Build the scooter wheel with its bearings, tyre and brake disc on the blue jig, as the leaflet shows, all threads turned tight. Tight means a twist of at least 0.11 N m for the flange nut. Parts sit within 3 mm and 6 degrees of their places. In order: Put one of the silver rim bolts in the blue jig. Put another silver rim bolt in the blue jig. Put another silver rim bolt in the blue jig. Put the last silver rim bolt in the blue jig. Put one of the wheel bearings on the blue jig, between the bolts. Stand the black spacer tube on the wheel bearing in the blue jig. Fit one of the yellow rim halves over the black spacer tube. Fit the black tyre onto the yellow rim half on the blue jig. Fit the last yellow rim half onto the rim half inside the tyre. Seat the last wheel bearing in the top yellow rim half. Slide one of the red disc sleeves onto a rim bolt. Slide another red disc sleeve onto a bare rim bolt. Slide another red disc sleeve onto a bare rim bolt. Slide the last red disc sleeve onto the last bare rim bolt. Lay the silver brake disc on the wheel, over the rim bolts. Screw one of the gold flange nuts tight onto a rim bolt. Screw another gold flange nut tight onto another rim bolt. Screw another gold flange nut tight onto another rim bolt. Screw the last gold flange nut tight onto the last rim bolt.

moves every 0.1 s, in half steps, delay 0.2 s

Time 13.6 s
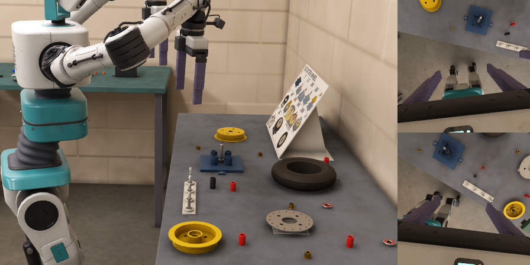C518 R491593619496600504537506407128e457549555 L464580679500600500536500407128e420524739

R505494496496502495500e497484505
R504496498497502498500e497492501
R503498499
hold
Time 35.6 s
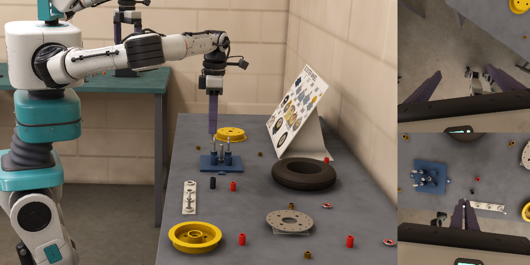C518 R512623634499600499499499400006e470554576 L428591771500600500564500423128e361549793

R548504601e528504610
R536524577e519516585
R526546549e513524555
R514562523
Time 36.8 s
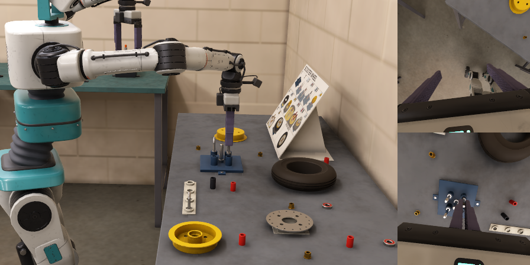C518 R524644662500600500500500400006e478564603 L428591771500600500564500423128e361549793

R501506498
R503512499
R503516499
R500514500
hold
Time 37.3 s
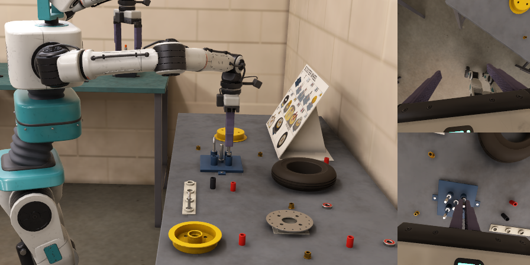C518 R524645661500600500500500400006e478565603 L428591771500600500564500423128e361549793

R500504500
R500502500500502500500
hold
hold
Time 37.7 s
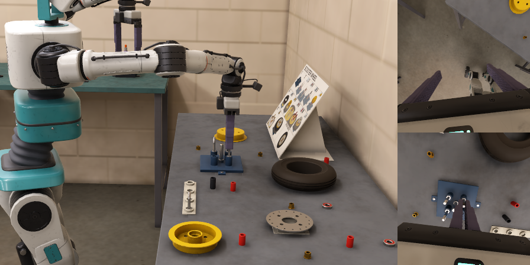C518 R524647662500600500500500400006e478566603 L428591771500600500564500423128e361549793

R500500500500500500518
hold
hold
hold
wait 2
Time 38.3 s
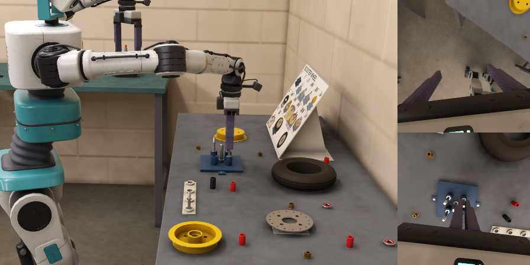C518 R524647662500600500499500400017e478566603 L428591771500600500564500423128e361549793

hold
hold
R498466499e498478499
R495434492500500500510e494462487
R487432461e491462454
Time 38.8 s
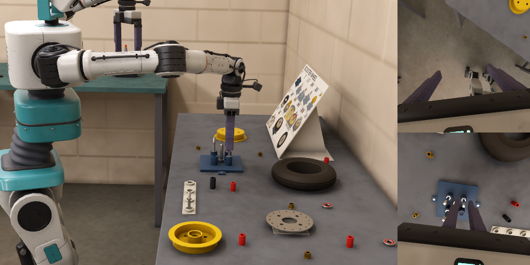C518 R524644661500600500499500400024e478564603 L428591771500600500564500423128e361549793

R473452426e485470419
R465478402e474482394
R458496391e468496390
R457504388e459504392
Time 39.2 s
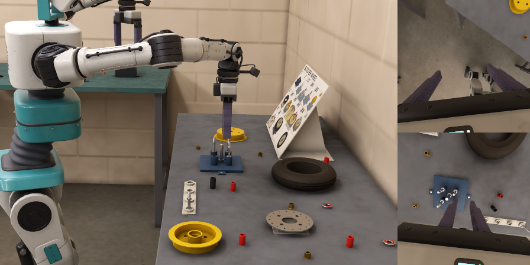C518 R519633647501600500499500400034e475557586 L428591771500600500564500423128e361549793

R458504386e452508396
R456504385
R456504385
R456506385
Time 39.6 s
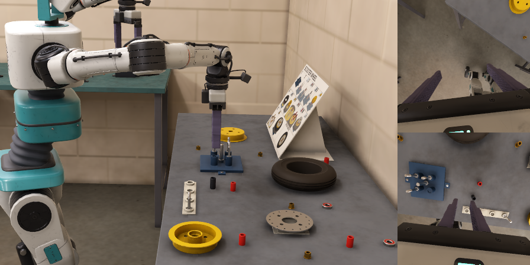C518 R510634622501600501499501400034e464559562 L428591771500600500564500423128e361549793

R457506388
R457504388
R460506387
R462520396
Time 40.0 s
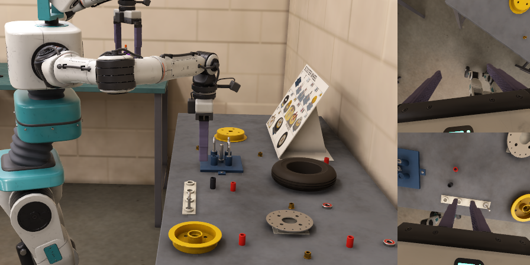C518 R500634597501600501499501400034e446566544 L428591771500600500564500423128e361549793

R465536412
R479552444
R492556476
R498534492
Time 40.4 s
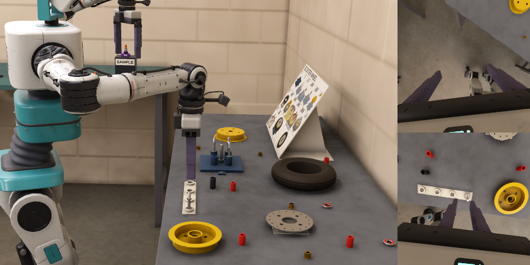C518 R493642579501600501499501400034e431574535 L428591771500600500564500423128e361549793

R499510497
hold
hold
R502518501
R502534501
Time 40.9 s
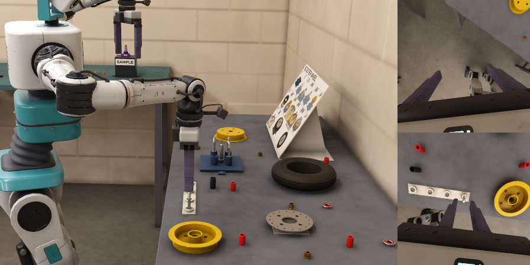C518 R493646578500600500499500400034e431574535 L428591771500600500564500423128e361549793

R501538498
R501534498
R500520500
R500506500
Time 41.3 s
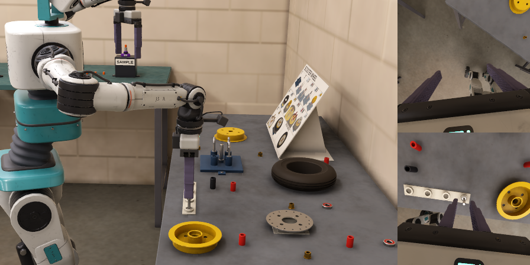C518 R493653577500600500499500400034e432574535 L428591771500600500564500423128e361549793

hold
R500500500500500500466
hold
hold
hold
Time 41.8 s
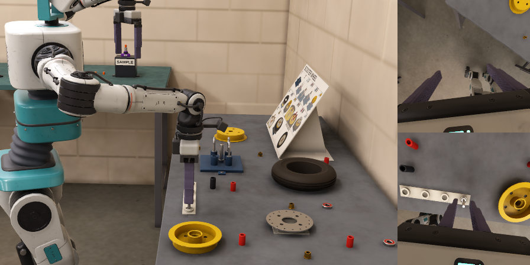C518 R493655577500600500499500400034e432574535 L428591771500600500564500423128e361549793

hold
hold
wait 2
R502462501
R502424501
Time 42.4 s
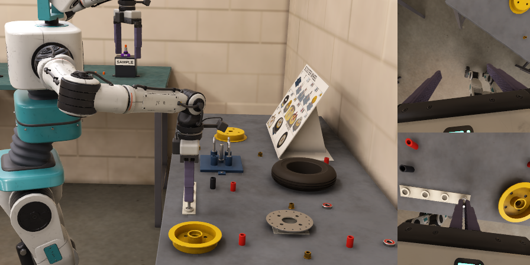C518 R493655578500600500499500400006e432574535 L428591771500600500564500423128e361549793

R499406502
R500400507
R507406530
R514420561
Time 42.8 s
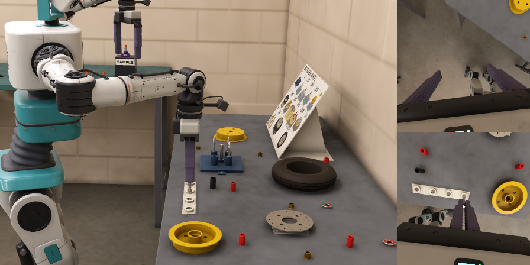C518 R493635578501600500499500400006e431573535 L428591771500600500564500423128e361549793

R521450591e567456540
R527480611e577444553
R529494620
R527500623
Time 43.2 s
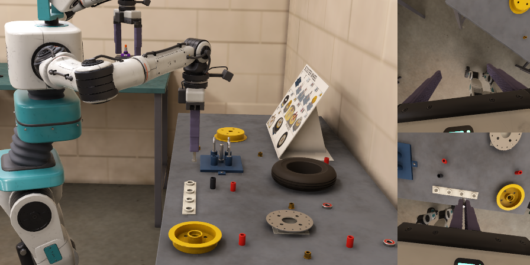C518 R498624597500600499499499400006e446564544 L428591771500600500564500423128e361549793

R527502623
R528502624
R528502624
R528502624e555480601
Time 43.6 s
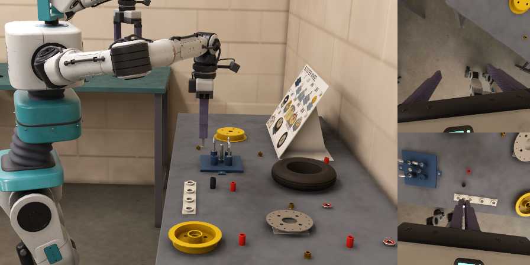C518 R504623624500600499499499400006e462556562 L428591771500600500564500423128e361549793

R529502622e545482604
R527504619503498499500e539492607
R523520602
R519538576
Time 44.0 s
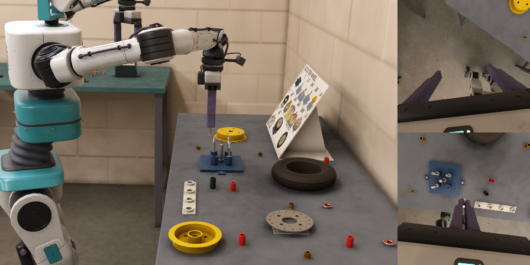C518 R510624651499600499500499400006e473552586 L428591771500600500564500423128e361549793

R510558540
R504572512
R503572499
R501562498e503520502
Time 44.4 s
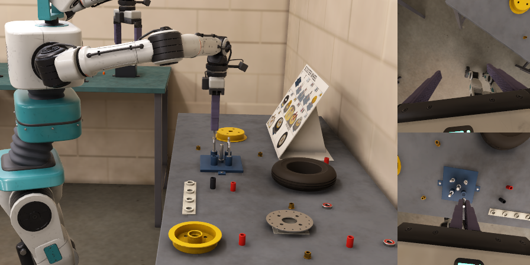C518 R512635662500600500500500400006e477558596 L428591771500600500564500423128e361549793

R500536500e502510504
hold
hold
hold
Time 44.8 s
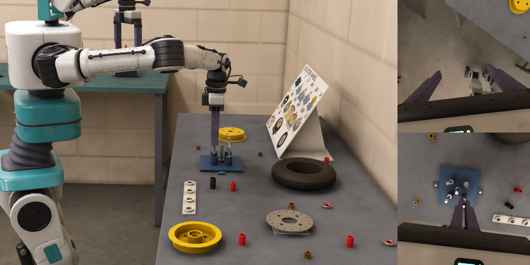C518 R512644662500600500500500400006e477561597 L428591771500600500564500423128e361549793

R499508497
R499514497
R500516500
R500514500
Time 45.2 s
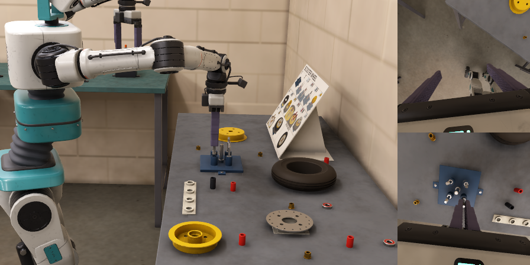C518 R512645661500600500500500400006e477562596 L428591771500600500564500423128e361549793

hold
hold
hold
R500502500500500500518
hold
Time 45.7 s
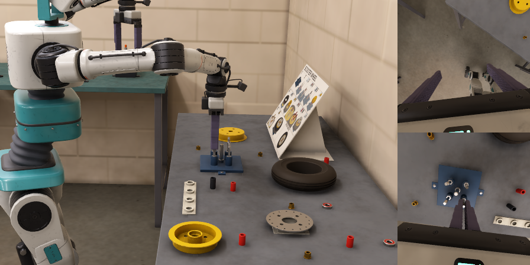C518 R512647662500600501500501400006e478563596 L428591771500600500564500423128e361549793

hold
hold
R500500500
hold
hold
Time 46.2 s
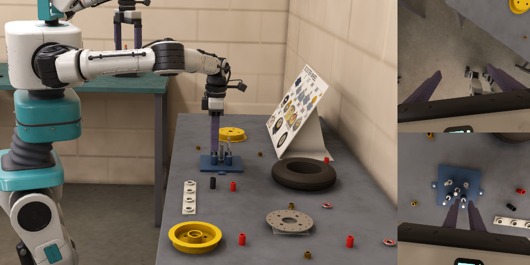C518 R512647661500600500500500400024e478563596 L428591771500600500564500423128e361549793

hold
R500472500
R496442502
R480432509
R458442518
R436466531e495470508
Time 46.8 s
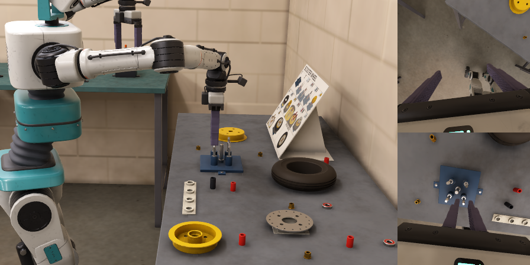C518 R511639662500600501500501400024e477559595 L428591771500600500564500423128e361549793

R424488538
R432498533
R450500523499500502500
R474500512
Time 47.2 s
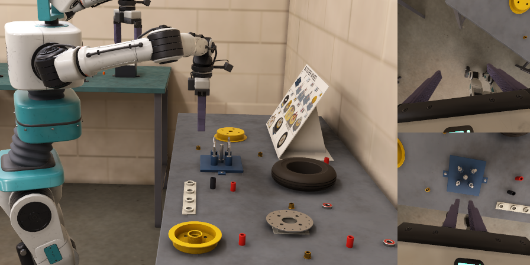C518 R497633669501600500500500400024e476554597 L428591771500600500564500423128e361549793

R491500504
hold
hold
hold
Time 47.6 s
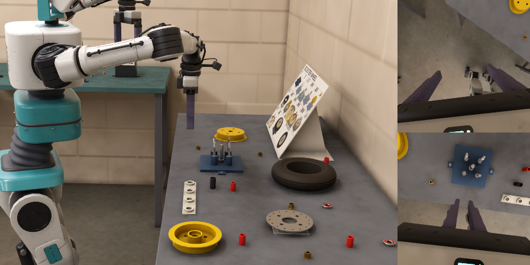C518 R492633671500600500500500400024e476554598 L428591771500600500564500423128e361549793

B500500495
B500500487
B500500478
L501500498 B500500469
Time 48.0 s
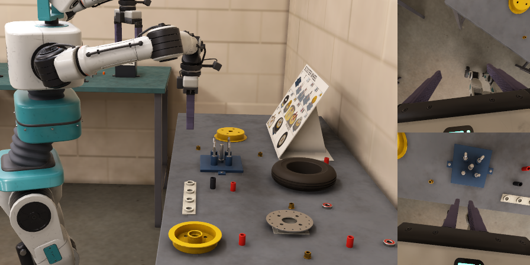C518 R492633669500600500498500400024e475554596 L430591770500600500563500422128e363549793

R501500498 B500500460
L501500498 B500500452
R501500498500502500500 B500500445
L501500498 B500500439
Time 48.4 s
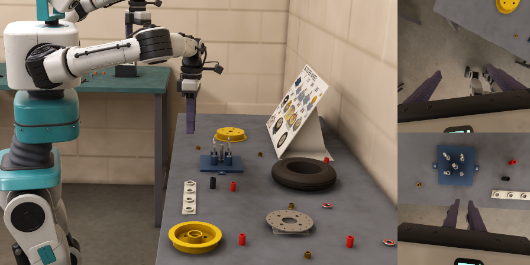C518 R492633654500600500486500401024e467554584 L443591762500600500553500415128e379549792

B500500434
R498500499 B500500429
B500500425
L501500498 B500500423
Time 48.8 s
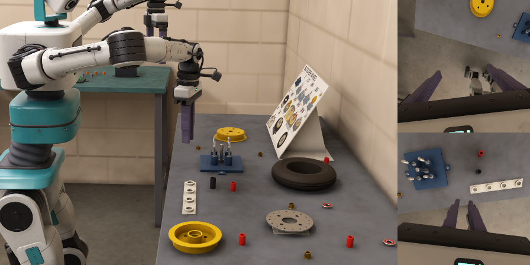C518 R489633628500600500466500406024e449554565 L463591744500600500535500406128e407549787

B500500421
R500500500 B500500421
B500500422
B500500423
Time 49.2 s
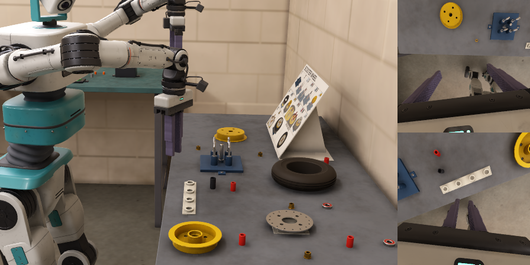C518 R478633600500600500444500417024e424554548 L481591718500600500511500401128e437549774

B500500426
B500500430
B500500435
B500500441
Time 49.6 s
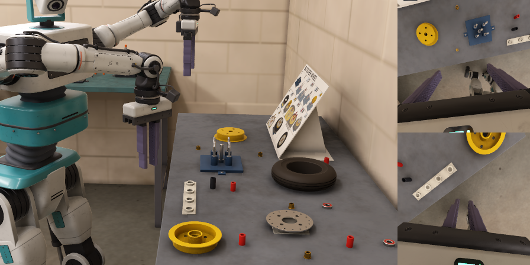C518 R461633576500600500426500432024e397554538 L492591690500600500488500401128e462549755

B500500448
L501500503 B500500455
R502500501 B500500462
B500500471
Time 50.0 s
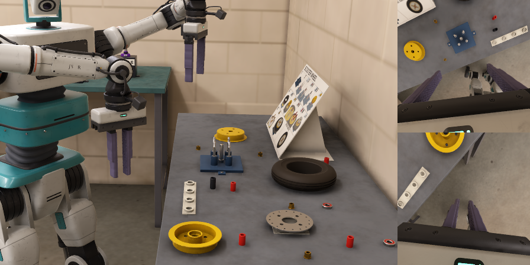C518 R446633561500600500416500445024e377554535 L495591670500600500471500404128e476549738

B500500480
B500500489
R502500501 L501500503 B502500495
B509500493
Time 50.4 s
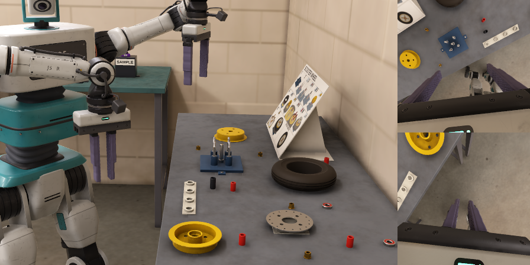C518 R440633556500600500413500451024e369554535 L496591661500600500465500406128e482549731

B521500486
B532499477
B542499470
R499502497 L500500496 B550499464
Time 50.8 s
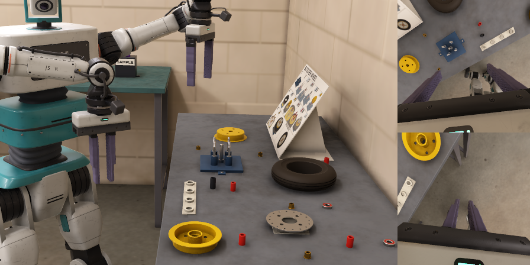C518 R442633548500600500411500455024e370554529 L502591651500600499461499408128e491549721

B556498459
B561497456
B563497454
B563497454
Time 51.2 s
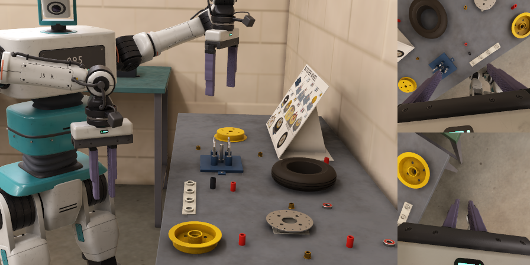C518 R446633523500600500406500466024e372554513 L518591617500600500450500413128e515549688

B562497455
B558498457
B553498461
B545499467
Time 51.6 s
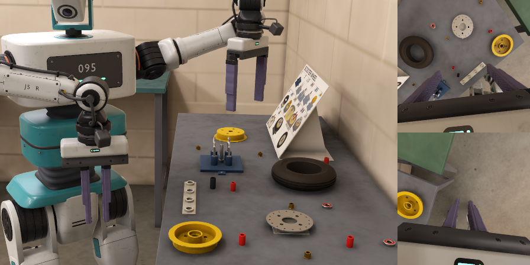C518 R446633494500600500402500480024e372554495 L531591577500600500438500421128e538549648

B536499474
B526499481
B516500489
R501498503 L500498504
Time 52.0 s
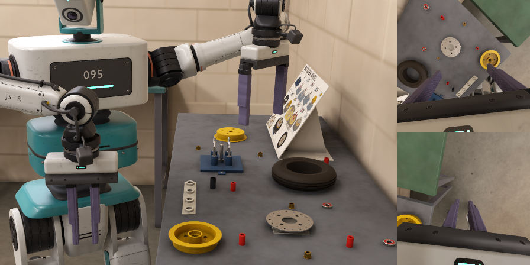C518 R445633477500600500401500488024e370554484 L536591552500600500432500427128e549549622

B500500503
B499500509
B500500514
R501502498500498500500 B500500519
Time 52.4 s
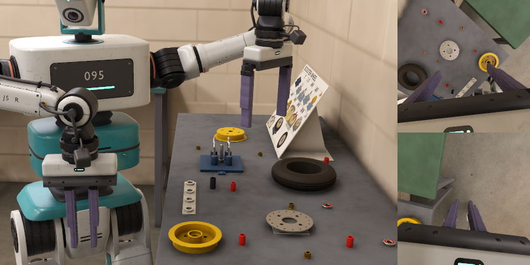C518 R446633476500600500401500488024e372554483 L537591553500600500432500426128e550549622

R500500500 B500500524
B501500530
R502500501 B501500535
L502502501 B500500539
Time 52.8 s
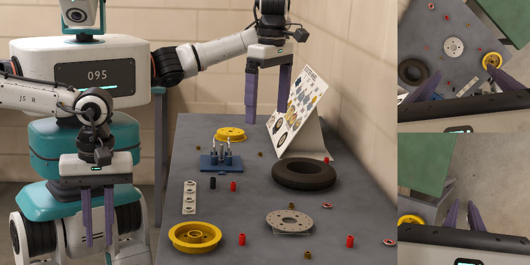C518 R455633479500600500402500480024e380554480 L540591561500600500438500422128e548549632

B500500543
B500500548
B500500553
L500500500 B500500557
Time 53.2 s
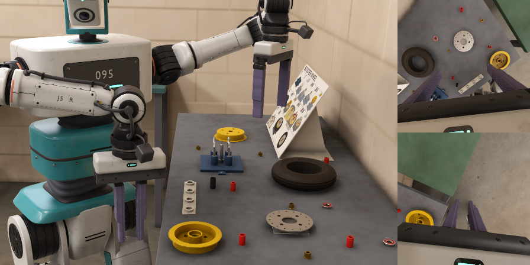C518 R471633485500600500406500467024e397554476 L544591578500600500449500414128e542549649

B500500561
B500500564
R502498501 B500500567
B500500570
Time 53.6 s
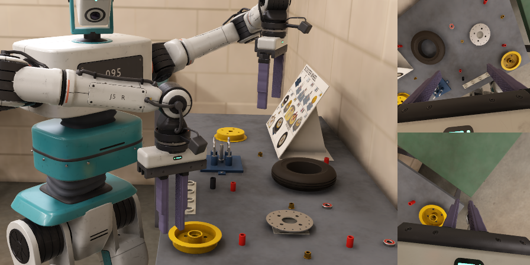C518 R491633497500600500414500450024e420554474 L545591602500600500466500406128e530549672

B500500573
R500500500 B500500576
L499500502 B500500578
B500500580
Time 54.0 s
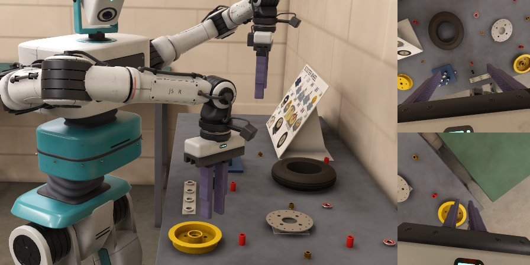C518 R512633516500600500427500431024e448554478 L541591631500600500488500401128e510549695

B500500581
B500500582
B500500583
B500500584
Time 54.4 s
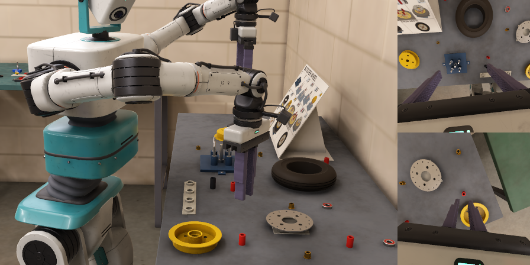C518 R529633542500600500447500415024e477554490 L528591661500600500513500401128e483549716

B500500584
B500500583
B500500583
B500500582
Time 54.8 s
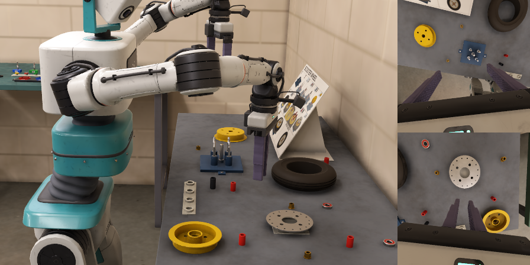C518 R540633573500600500471500404024e503554509 L508591688500600500539499408128e450549728

B500500581
B500500579
B500500577
B500500575
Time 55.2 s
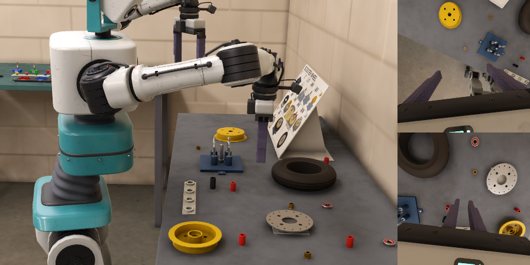C518 R542633605500600500496500400024e523554533 L483591708500600500561499420128e416549733

B500500573
B500500570
B500500567
B500500564
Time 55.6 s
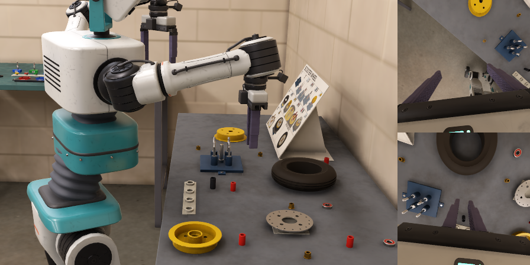C518 R537633633500600500518500402024e535554559 L456591720500600500577499436128e386549729

B500500560
B500500556
L503500499 B500500552
R501500498 B500500548
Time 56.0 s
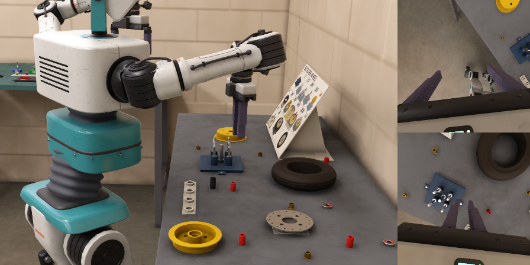C518 R528633655500600500537500407024e540554581 L432591725500600500588499452128e361549720

B500500543
B500500538
B500500533
B500500529
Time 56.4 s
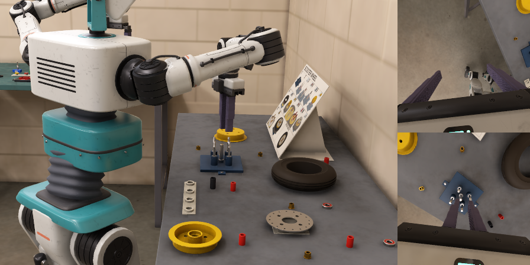C518 R519633669500600500549500413024e541554598 L415591725500600500593500464128e345549712

B500500524
B500500518
R501500498 B500500513
L503500499 B500500508
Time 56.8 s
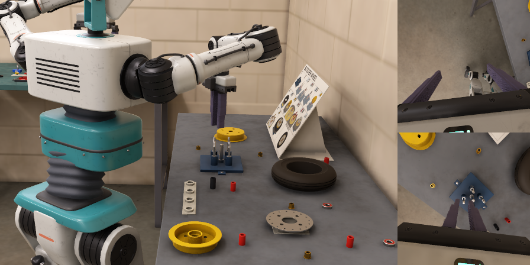C518 R514633677500600500555500417024e541554608 L405591725500600500596500472128e337549706

hold
hold
hold
hold
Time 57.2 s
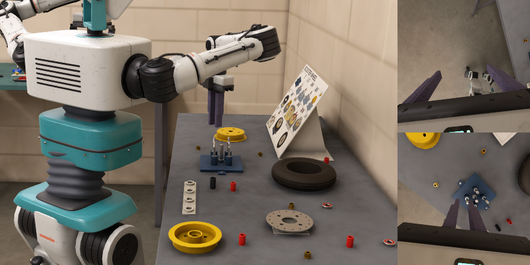C518 R513633678500600500557500418024e541554609 L404591725500600500596500473128e336549705

R503500495500500500526
R521500471500502500500
R543502442500504500500
R561502418500506500500
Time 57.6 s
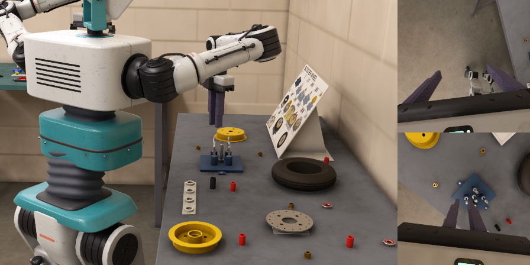C518 R515633675500600500556500417024e542554606 L404591725500600500596500473128e336549705

R570504404500506500500e533508395
R572504401500506500500e524508390
R573502402498508499500e516514387
R574504400497508501500e507520391
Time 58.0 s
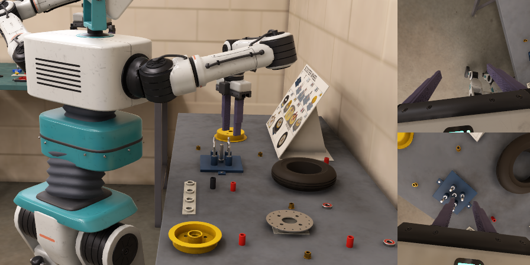C518 R530633655500600501552501415050e549556583 L404591725500600500596500473128e336549705

R574504400497506501500
R572504401498506499500
R572504401498508499500
R574502400498508499500
